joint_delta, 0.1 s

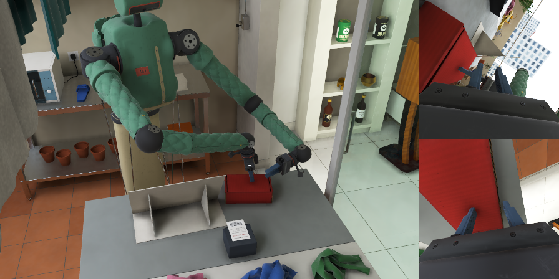R joints 76 2 -109 88 69 -62 36, 650 276 867, 8 15 -99, -84 55 1, 60. L joints 22 39 -23 81 120 -83 -163, 748 296 931, -8 -97 -22, 26 -23 94, 28. Torso joints 848. Base. Camera 1891 -748 2138, -71 44 -55, 54 84 -2

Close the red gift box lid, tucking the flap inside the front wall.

R489506509492521514476499 L504478493521473578530500
